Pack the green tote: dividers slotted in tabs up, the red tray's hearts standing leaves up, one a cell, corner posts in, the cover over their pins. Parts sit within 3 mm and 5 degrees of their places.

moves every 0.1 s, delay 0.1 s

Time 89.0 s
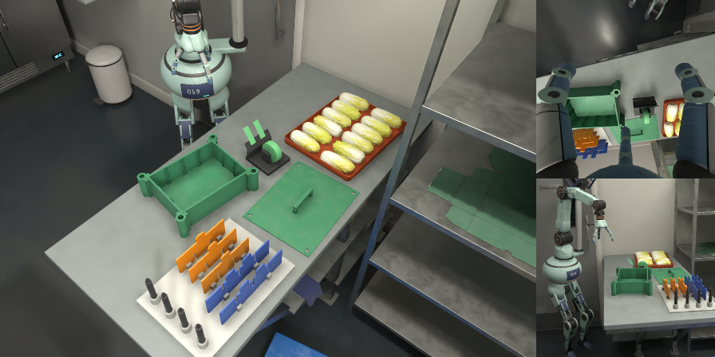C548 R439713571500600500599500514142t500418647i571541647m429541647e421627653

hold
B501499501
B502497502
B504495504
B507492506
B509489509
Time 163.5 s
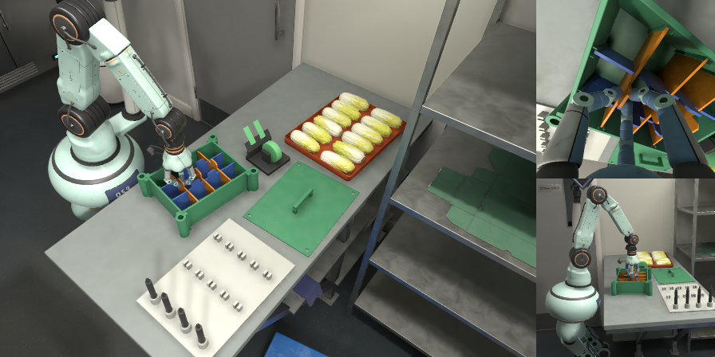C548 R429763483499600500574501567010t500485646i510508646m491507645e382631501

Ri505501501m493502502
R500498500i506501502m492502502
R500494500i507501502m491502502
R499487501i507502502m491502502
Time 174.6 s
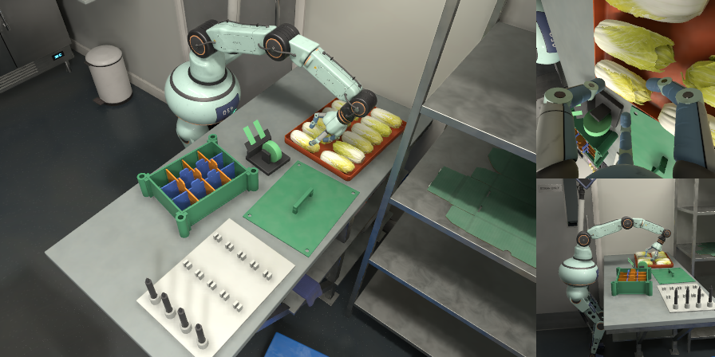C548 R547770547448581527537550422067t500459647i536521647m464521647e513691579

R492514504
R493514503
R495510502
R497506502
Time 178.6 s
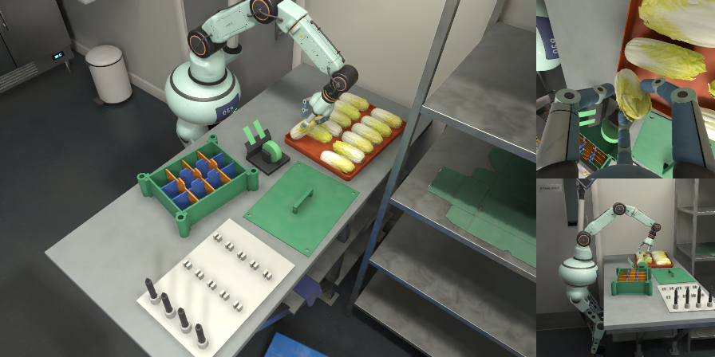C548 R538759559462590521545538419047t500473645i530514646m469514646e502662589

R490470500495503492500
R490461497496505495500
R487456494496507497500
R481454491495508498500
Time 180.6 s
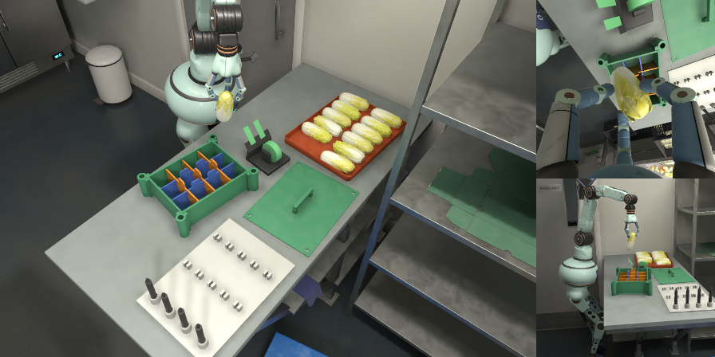C548 R466705521493600496494495400046t500473645i530513646m469513646e455629609

R452499475494509499500
R452500475494509499500
R453503475495509498500
R453506475495510498500
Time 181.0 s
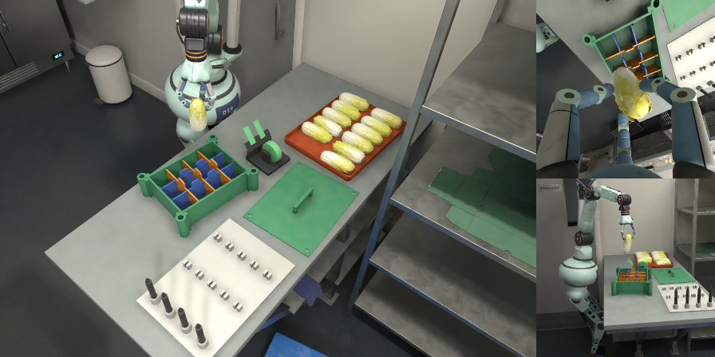C548 R448704512495599490482489402046t500473645i530513646m469513646e451630604

R455510475494509498500
R456513477494509498500
R460519479494509499500
R462526480495509499500
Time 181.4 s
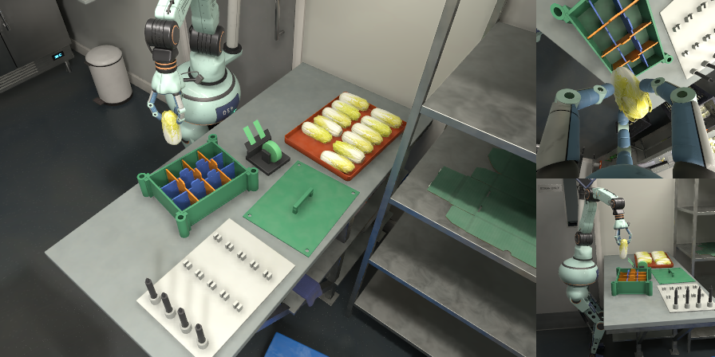C548 R428708501497599483468483407046t500473645i530513646m469513646e445633596

R470534484495508498500
R479538489495507498500
R489537494496505499500
R496531498498503500500
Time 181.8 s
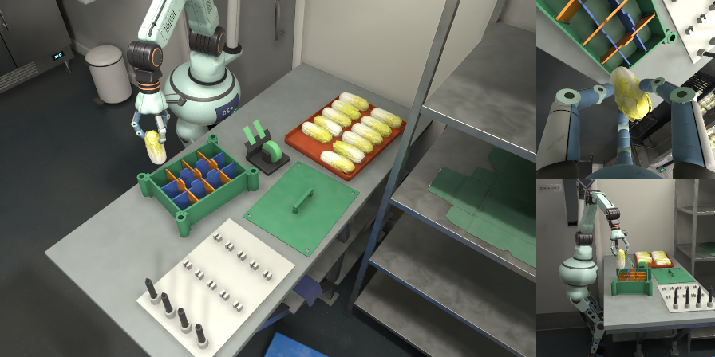C548 R414724493497597476455478413046t500473645i530513646m469513646e440636588

R499521500
R500511500
hold
hold
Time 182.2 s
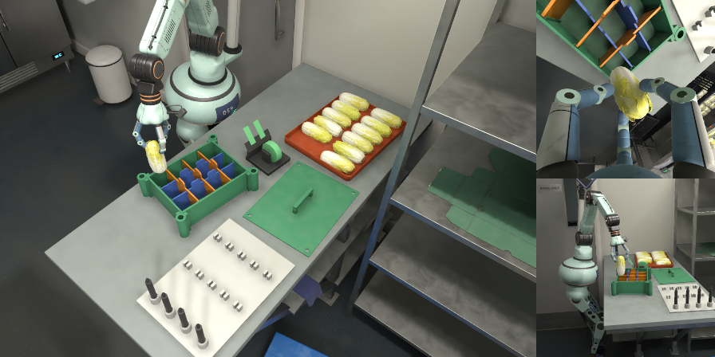C548 R414732493497597475454477415046t500473645i530513646m469513646e439638585

hold
R500500500
hold
hold
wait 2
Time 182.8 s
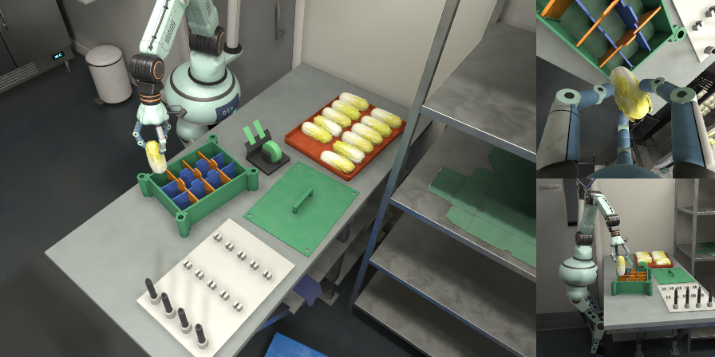C548 R414732493497597475454477414046t500473645i530513646m469513646e439638585

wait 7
R501501500499500501500
R502503501
R502507501498500501500
R502511501497500502500
R502519501
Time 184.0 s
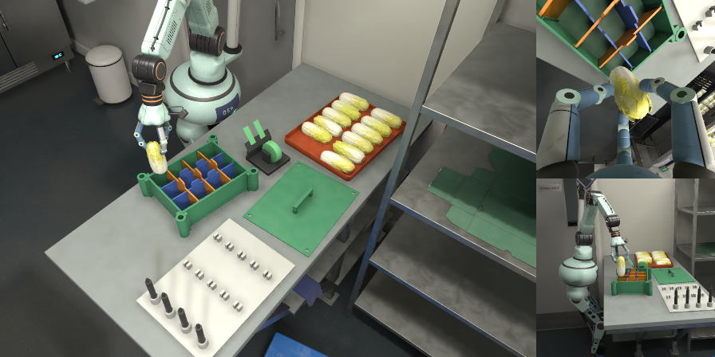C548 R414733493496597474454475415046t500473645i530513646m469513646e440638586

R501526500
R500531500
R500533500
R500534500
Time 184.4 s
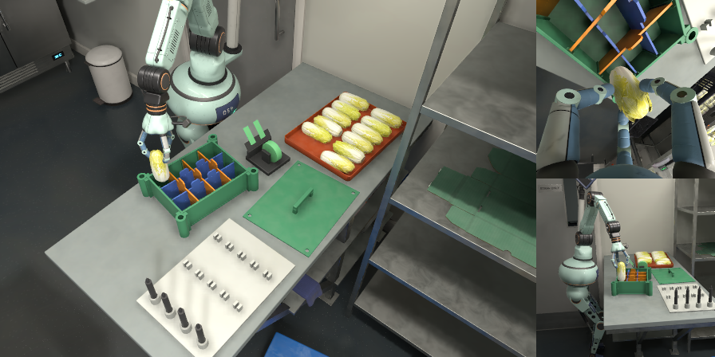C548 R414743493494596472454473415046t500473645i530513646m469513646e440640582

R500531500
R500526500
R500520501
R500512500
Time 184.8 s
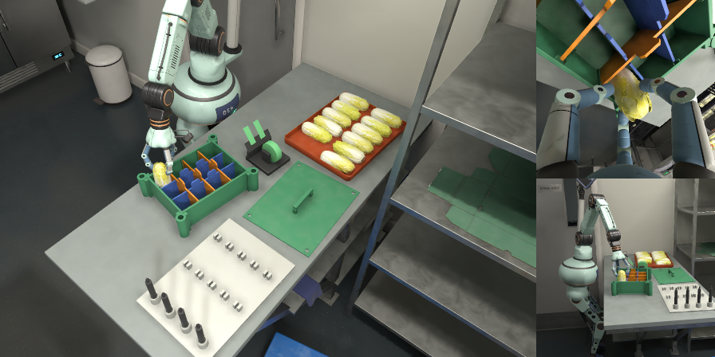C548 R414757493494596472454473415046t500473645i530513646m469513646e438644576

R500506500
hold
R501502500
hold
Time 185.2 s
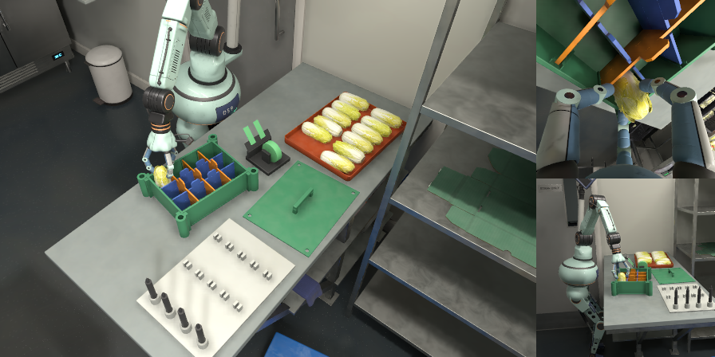C548 R414761493494596472454472415046t500473645i530513646m469513646e438645575

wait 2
R500502501i491498498m510498498
R501502502t500496501i495501499m506501499
R501502503t500490502i502505501m499504501
R501502503t500488502i504506501m496506501
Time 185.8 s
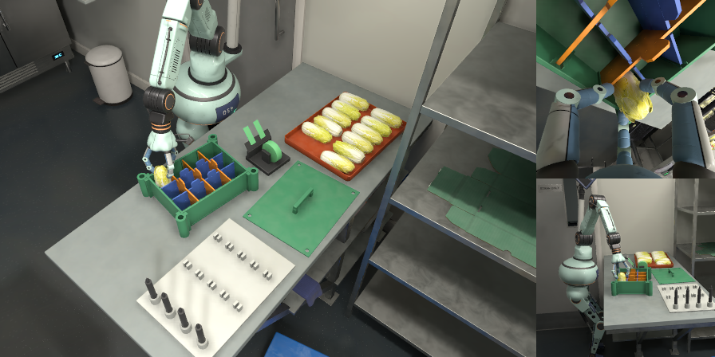C548 R415761494494596472454472415048t500471645i530514646m469514646e438645575

R501501503i504505501m497506501
R501500502i504504500m497505500
Ri502502500m499502500
hold
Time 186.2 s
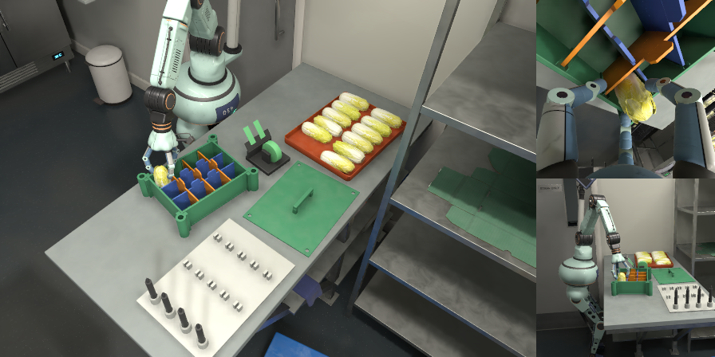C548 R415762495494596472454472415063t500461647i534520647m466520647e438645575

Ri499499500
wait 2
R500495500
R500487500
R501476501
R503466501t500498500i502501500m499500500
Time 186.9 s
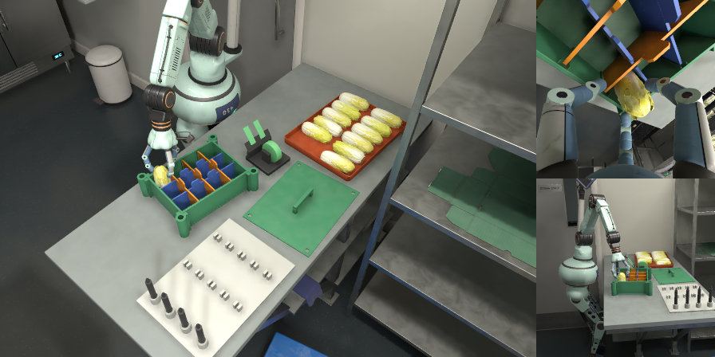C548 R415759495494596472454473415063t500461647i534520647m465521647e439644577

R508460504499499498500
R515460507499499495500
R525462511499498494500
R534468514499497494500
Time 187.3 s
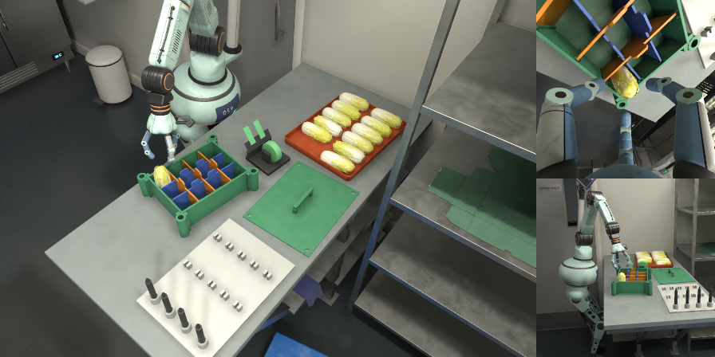C548 R417745496496596471454473415066t500459647i535520646m465520647e441638586

R541476517500497493500
R545481518500498493500
R546487519499498493500
R549490520499498493500
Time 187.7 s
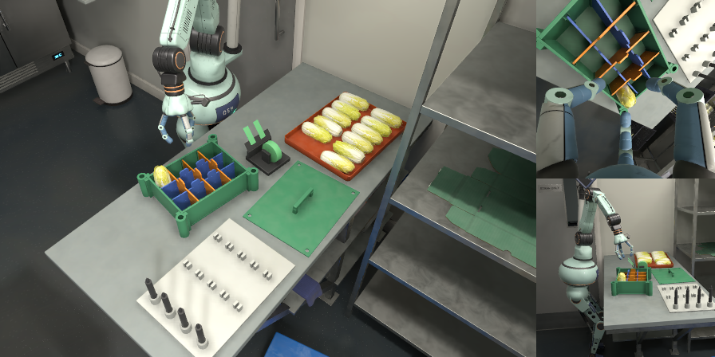C548 R436731503507595470455476414066t500459647i536521646m464520647e446632598

R549493520499497493500
R549496519499497492500
R549498519499497492500
R550500519499497493500
